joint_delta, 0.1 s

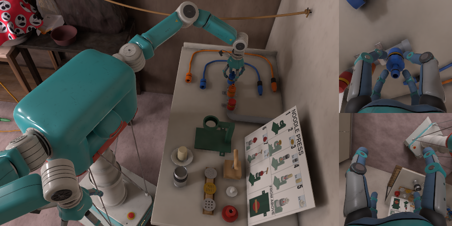R joints 127 92 -90 117 -53 102 142, 327 -329 376, 0 0 -100, 0 100 0, 126, tips 0 -73 123, 72 0 123, 0 72 123, -72 0 123. L joints 89 96 -120 72 -59 62 112, 377 679 94, 1 0 -100, -66 75 -1, 47, tips 0 30 123, 31 0 123, 0 -30 123, -31 0 123. Torso joints 402. Base. Camera 659 -439 1147, -32 54 -78, 85 52 1

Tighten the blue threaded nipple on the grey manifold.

Rm500500500 L500501500502499500496491t500496500i495500500m500505500r505500500
